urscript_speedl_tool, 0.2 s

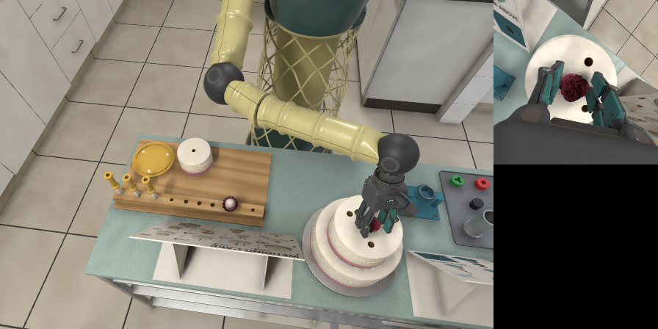R 321 761 302, 6 96 -29, -98 0 -20, 51. Camera 991, 0 84 54, 100 1 0

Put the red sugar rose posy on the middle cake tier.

speedl(in_tool([0.000, 0.000, 0.000, 0.00, 0.00, 0.00]), a=5)
rq_move(123)
